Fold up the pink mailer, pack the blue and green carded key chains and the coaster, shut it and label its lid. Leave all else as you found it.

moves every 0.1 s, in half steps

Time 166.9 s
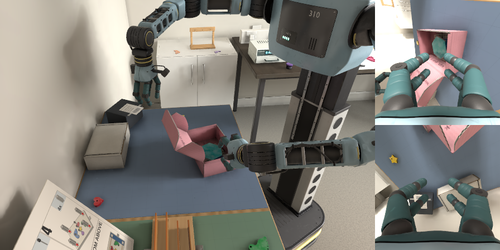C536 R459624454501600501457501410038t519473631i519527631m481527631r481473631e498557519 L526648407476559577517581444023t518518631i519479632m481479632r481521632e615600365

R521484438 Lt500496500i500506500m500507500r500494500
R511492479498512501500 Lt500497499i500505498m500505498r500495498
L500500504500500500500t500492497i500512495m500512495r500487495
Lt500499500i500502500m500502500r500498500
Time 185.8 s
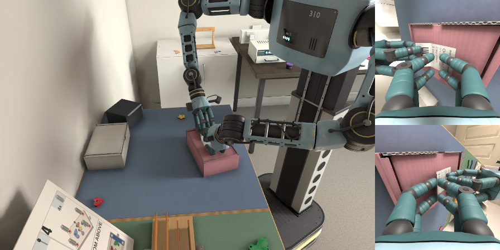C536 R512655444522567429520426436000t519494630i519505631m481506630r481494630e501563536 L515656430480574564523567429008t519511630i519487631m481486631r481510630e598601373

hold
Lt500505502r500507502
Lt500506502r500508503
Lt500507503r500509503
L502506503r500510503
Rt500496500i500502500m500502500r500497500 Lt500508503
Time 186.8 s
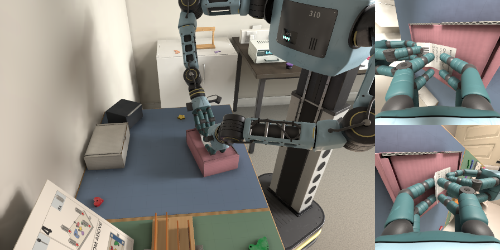C536 R512655444522567429520426436003t518488630i519507631m481508631r481491630e501563536 L515656430480574564522567429009t519512630i519487631m481486631r481511630e598601373

Rt500494502i500502500m500502500r500495502 Lr500513504
Ri500502500m500502500r500495502 Lt500510503
Lt500510503r500513504
Lt500511503r500514504
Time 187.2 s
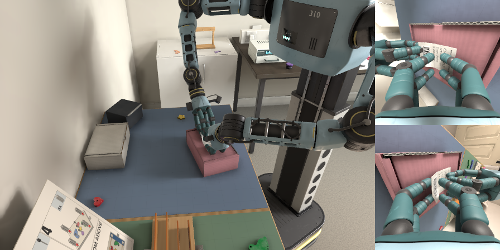C536 R512655444522567429520426436010t518483632i519509631m481510631r481487632e501563536 L515656430480574564522567429009t519512631i519487631m481486631r481512631e598601373

Lr500514503
Rt500506499i500503500m500503500r500502499 Lt500511503r500514503
Rt500507498 Lt500511503r500515503
Rt501508498i500503500m500503500 Lt500511503
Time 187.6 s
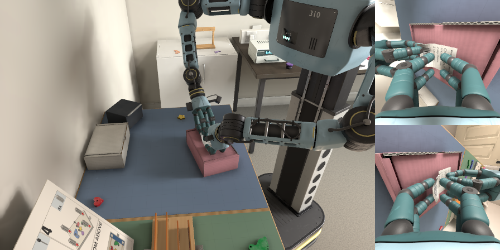C536 R512655444522567429520426436007t518488631i519512631m481513631r481488631e501563536 L515656430480574564522567429010t519513631i519487631m481486631r481512631e598601373

Rt501507498i500504501m500503501r500502499
Rm500504500 L503512501500500500500r500515504
Rt500501500i500504501 Lt500512503
Lr500516504
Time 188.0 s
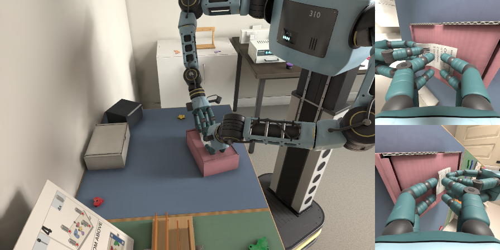C536 R512655444522567429520426436006t519493630i519515632m481516631r481489631e501563536 L515656430480574564522567429010t519513631i519487631m481486631r481513631e598601373

hold
hold
hold
Rt499494501i500503500m500505501r500498501 Lr500516504
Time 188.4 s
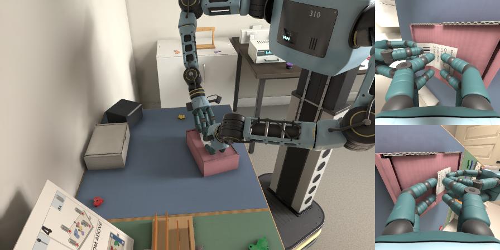C536 R512655444522567429520426436008t519492630i519517632m481517631r481489631e501563536 L515656430480574564522567429010t519513631i519487631m481486631r481513631e598601373

Rr500497501
Rt499494501i500503500r500496501 Lt500512504r500517504
Rt500495501i500504500m500504500r500496501
Rt501495500i500499499m500497499r500495499
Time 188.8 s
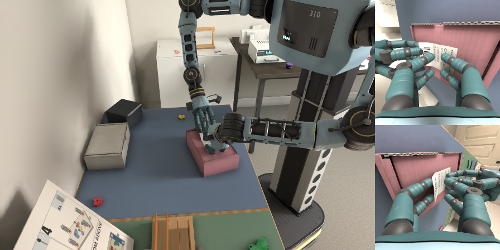C536 R512655444522567429520426436019t518485631i519521632m481522631r481485632e501563536 L515655430480574564522567429011t519514631i519487631m481486631r481513631e598601373

R500498500r500496499 Lt500512503r500517503
R499494503t500497500m500496500
R498492508r500498500
R495492515t500499500i500499500
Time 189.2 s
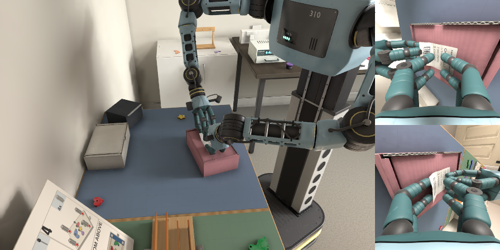C536 R512654444522567429520426436021t518481632i519518631m481518631r481482631e501563536 L515655430480574564522567429010t519513631i519487631m481486631r481513631e598601373

R494492520 Lt500513503
R492494529
R490494534t500501499
R490496534
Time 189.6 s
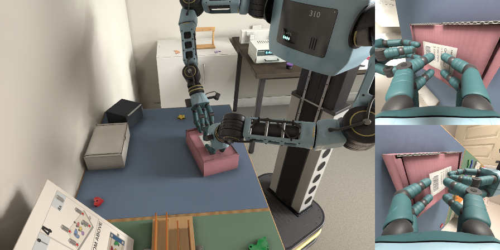C536 R511653449522567429520426436020t519481631i519518631m481518631r481482631e502561540 L515655431480574564522567429011t519514631i519487631m481486631r481514631e598601373

R493498523t500501500 Lr500517504
R496498512
hold
hold
hold
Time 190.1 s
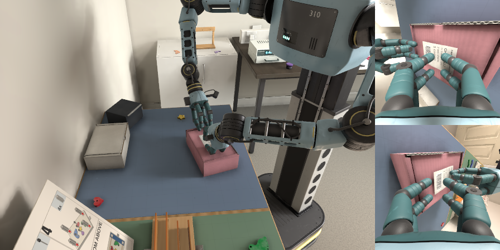C536 R510653451522567429520426436019t519482631i519518631m481518631r481482631e502560542 L515655431480574564522567429011t519514631i519487631m481486631r481514631e598601373

hold
hold
R499500498
R498502497
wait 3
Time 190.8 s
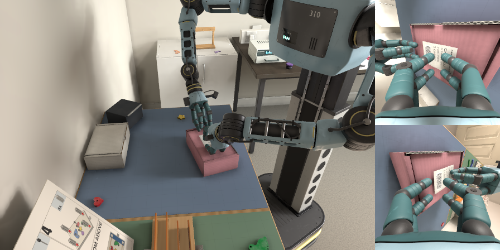C536 R510653451522567429520426436019t519482631i519518631m481518631r481482631e502561542 L515655431480574564522567429011t519514631i519487631m481486631r481514631e598601373

R495498519497500499500t500504500i500497500m500496500r500503500 L503510498
R492502540495500499500t500504499i500495499m500494499r500505499 L503508498
R493518558485500495500t500511496i500483493m500483493r500517494e538546578 L503506498
R498538562477500493500t500503499i500496499m500495499r500504499 Lt500512502r500516504
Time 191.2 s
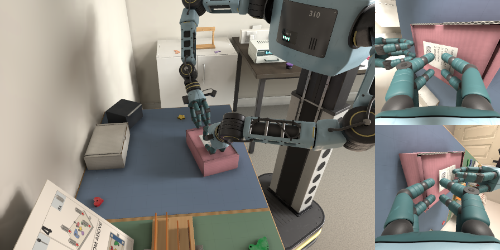C536 R509654457524563426519423440003t519490629i519509628m481508628r481491628e505563547 L515655431480574564522567429012t519515632i519487631m481486631r481515632e598601373

R500554547480500494500t500508497i500489495m500488495r500511495
R501558528t500496502i500506503m500507503r500494503 L503508493t500510502
R502548511t500492504i500506503r500492504 L507510481r500514503
Rt500486507r500488506 L508510471t500508502r500513503
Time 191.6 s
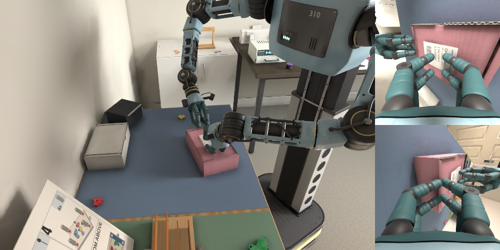C536 R508660462525556421517417446000t519502624i519514631m481514631r481502624e509573554 L515655430479574564522567429014t518517632i519487631m481486631r481516632e598601373

Rt500480509r500482508 L503510486t500507502r500512503
Rt500485505r500487505 L496510512
Rt500498500i500495499m500495499r500496501 L488508538t500506502r500512502
Rt500503499i500493499m500493499r500501500 L483510557
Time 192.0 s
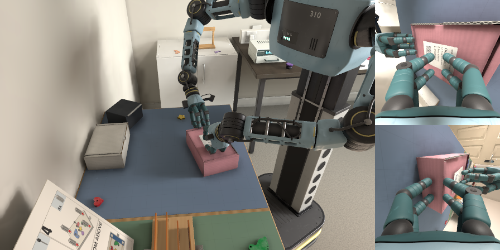C536 R508662462525556421517417446019t519483632i519518631m481518631r481485631e510574554 L515655432479574564522567429014t518517632i519487631m481486631r481517632e598601373

Rt500504499i500493499m500493499 L480510566t500504502e466504532
Ri500492499m500492499 L481510568t500504501r500509502
Ri500491499m500491499 L482510567t500504501
Ri500490499m500490499 L489510558t500502501r500508502
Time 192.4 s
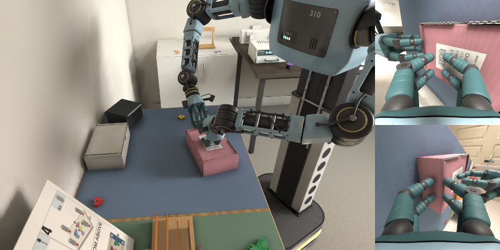C536 R509662462525556421517417446016t519486631i519518632m481518632r481486631e510574554 L511655441479575563522566429015t518518632i519487631m481486631r481517632e593602377

Ri500489498m500489498 L502508546
L515510528t500501500r500507502
Ri500488497m500489497 L523508500t500501500r500507502
Rm500488497 L526508473t501500500r500506502
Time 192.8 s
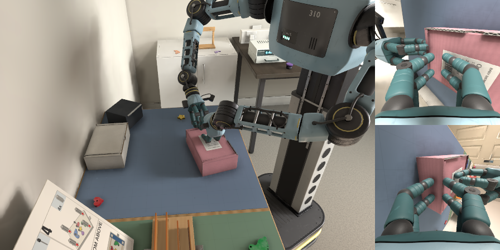C536 R509662462525556421517417447015t519486631i519518632m481517632r481486631e510574554 L513655446479574563522567429013t518516632i519487631m481486631r481515631e592603379

Ri500487496 L525506449
Ri500486496m500487496 L524504436t500500501
Rm500487496 L524504432t500501500
Ri500486496m500486496 L522504433
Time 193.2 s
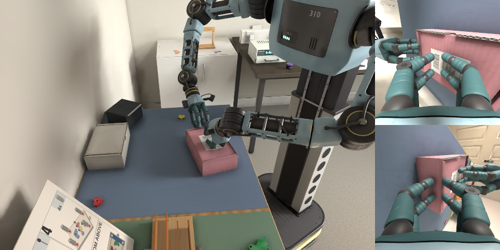C536 R509662462525556421517417447014t519486631i519516632m481516632r481486631e510574554 L516655436479574564522567429012t519515632i519487631m481486631r481514631e597602374

Ri500486495 L520504436t500500499r500507503
Ri500486495 L518504445
Ri500485495m500486496 L513504459
Lt500499500r500508502
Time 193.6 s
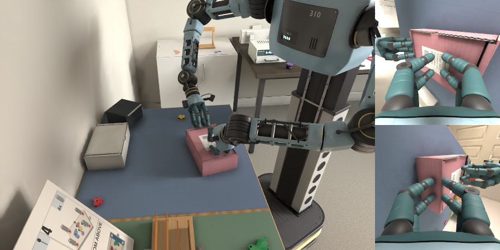C536 R509661462525556421517417447013t519486631i519515631m481515631r481486631e510574554 L519656429479574564522567429012t519515631i519487631m481486631r481513632e602602371

hold
Ri500485495 Lr500509502
Rm500486496
Rm500486495 Lr500509502
R501502497t500489500i500497497m500498497r500488500 L502494492t500511500i500488500m500489500r500522500
R500480500t500484500i500505497m500506498r500483500 L504476484t500516500i500483500m500484500r500531499
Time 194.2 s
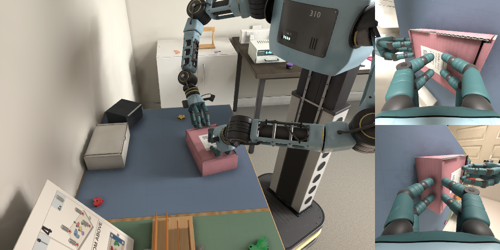C536 R509661462525556421517417447015t519484631i519515631m481515631r481484631e510574554 L519655428480574564522567429015t519516631i519485631m481484631r481514631e602601371

R496454512508500502500i500507497m500509498 L515456463t500515500r500532498e517474471
R491426531511500503500i500510499m500511500e522442548 L533436435t500511500r500528498e536462455
R487408555515500505500i500511501m500511501e544438572 L552422408t500503500r500520498
R484402570518500506500i500509502e567456588 L562414390r500498501
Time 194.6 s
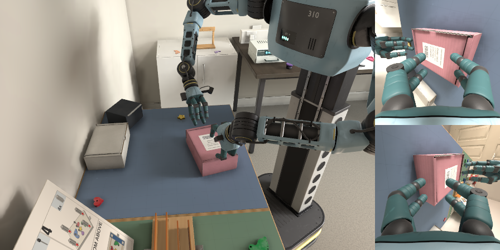C536 R507653466524560424518420442038t519470631i519524629m481525630r481470631e513566560 L522647419480574564523567429045t519531631i519470631m481471631r481546629e607597364

R481400580519500507500m500505501e584476592 L567410379r500487502
R477402582520500506500e591490585 L567410375r500485502
R478420572518500506500e578498563 L555424394r500489501
R486450546514500503500 L537450430r500494500
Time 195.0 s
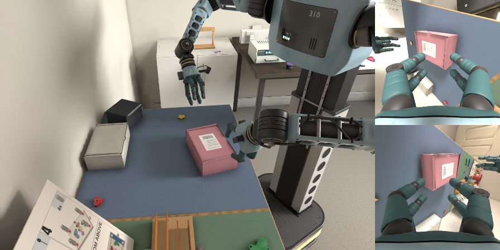C536 R503637479521569430521427435043t519470631i519530631m481530631r481469631e527563574 L532633401479574564523567429045t519531631i519470631m481470631r481533631e620588356

hold
hold
hold
R501498502
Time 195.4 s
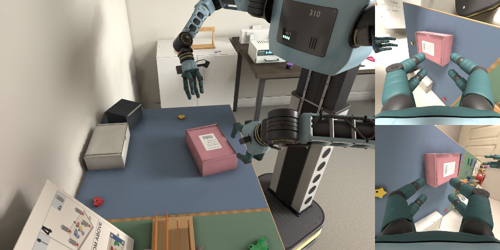C536 R502635481521571433521430432043t519470631i519530631m481530631r481469631e529563576 L534630396480574564522567429045t519531631i519470631m481470631r481531631e622586355

hold
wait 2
R504498500
hold
L504500500
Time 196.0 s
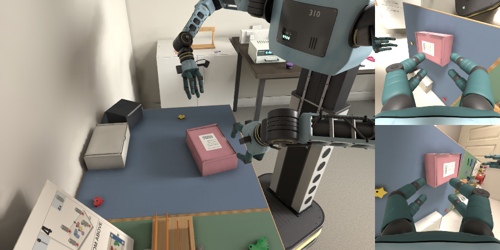C536 R502634482521571433521430432043t519470631i519530631m481530631r481469631e530563576 L534630396480574564522567429045t519531631i519470631m481470631r481531631e622586355

L504500500
hold
hold
hold
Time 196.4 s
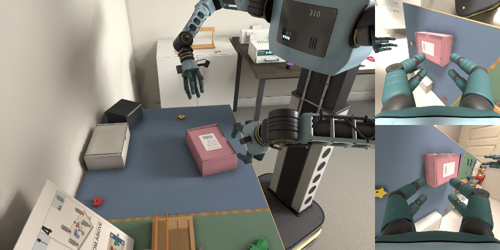C536 R502634482521571433521430432043t519470631i519530631m481530631r481469631e530563576 L535630396480574564522567429045t519531631i519470631m481470631r481531631e622586355

hold
R503498501
hold
hold
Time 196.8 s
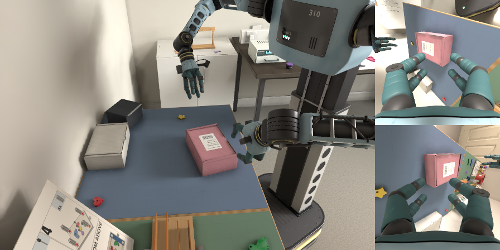C536 R502634482521571433521430432043t519470631i519530631m481530631r481469631e530563576 L535630396480574564522567429045t519531631i519470631m481470631r481531631e622586355

hold
hold
hold
hold
